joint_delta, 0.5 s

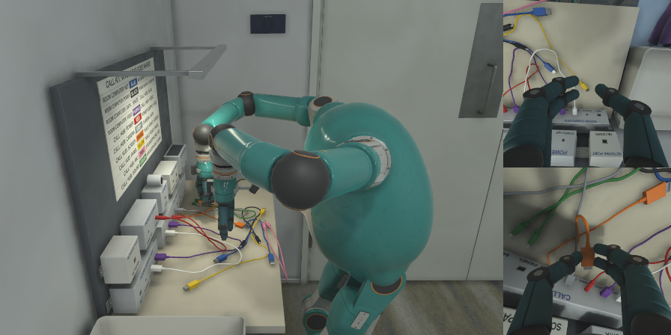R joints 90 58 -77 106 87 -78 -54, 467 -140 73, 5 6 -100, -53 85 2, 14, tips 0 -15 144, 12 17 146, -12 16 146. L joints 100 85 -74 131 102 -85 -23, 363 238 183, 4 0 -100, 1 100 0, 23, tips 0 20 145, 12 -20 146, -12 -19 147. Torso joints 461. Base. Camera 284 1058 682, 1 -93 -38, -100 -1 -1

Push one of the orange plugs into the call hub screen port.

R480503510398483508684486t500532481i500473487m500472486 L500500500500500500500501t500500500i500500500m500500500 B500500500
